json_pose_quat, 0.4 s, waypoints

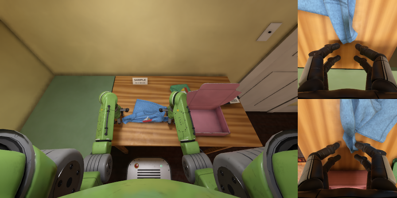R 418 -153 52, 0 0 -100, 100 0 0, 37, tips 19 -26 146, 18 27 146, -18 26 147, -18 -26 146. L 419 213 51, 1 0 -100, -100 0 -1, 37, tips 18 26 146, 18 -26 146, -18 -26 147, -18 26 147. Base. Head 0 57. Camera 102 0 798, 54 0 -84, 0 -100 0
{"right": {"position": [0.418, -0.153, 0.052], "rotation": [0.001, 0.707, 0.707, 0.000], "gripper": 0.037, "thumb": [0.019, -0.026, 0.146], "index": [0.018, 0.027, 0.146], "middle": [-0.018, 0.026, 0.147], "ring": [-0.018, -0.026, 0.146]}, "left": {"position": [0.419, 0.213, 0.051], "rotation": [0.002, -0.708, 0.706, -0.002], "gripper": 0.037, "thumb": [0.018, 0.026, 0.146], "index": [0.018, -0.026, 0.146], "middle": [-0.018, -0.026, 0.147], "ring": [-0.018, 0.026, 0.147]}, "base": [0.000, 0.000, 0.000], "head": [0.000, 0.998]}

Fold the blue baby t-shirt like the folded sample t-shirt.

{"right": {"position": [0.428, -0.154, 0.082], "rotation": [0.001, 0.707, 0.707, -0.002], "index": [0.018, 0.026, 0.146]}, "left": {"position": [0.436, 0.208, 0.086], "rotation": [0.001, -0.708, 0.706, -0.001], "gripper": 0.036, "thumb": [0.018, 0.027, 0.146]}, "base": [0.000, 0.001, 0.000], "head": [0.002, 0.998]}
